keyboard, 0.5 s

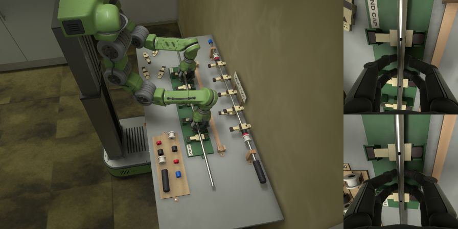R 127 1182 734, -10 99 -2, 98 10 16, 8, tips 18 -12 146, 18 12 146, -18 12 146, -18 -12 146. L 70 1181 1079, -11 99 -2, 98 11 16, 8, tips 19 12 146, 18 -13 146, -18 -13 146, -18 12 146. Base. Camera 1231, -1 82 57, 100 1 0

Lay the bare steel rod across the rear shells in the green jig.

R> a1 f3 s1 x8 L> f3 x8
